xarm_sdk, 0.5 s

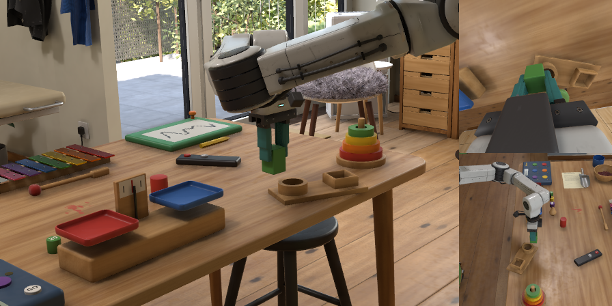R 781 -47 98, 0 0 -100, -10 -99 0, 37. Camera -252 1137 549, 67 -69 -27, -72 -69 -4
arm.set_servo_cartesian([780.9, -46.7, 97.8, -179.9, -0.2, -5.7])
arm.set_gripper_position(334)

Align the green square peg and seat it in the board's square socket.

arm.set_servo_cartesian([718.0, -144.2, 96.9, -179.9, 0.3, -21.7])
arm.set_gripper_position(247)
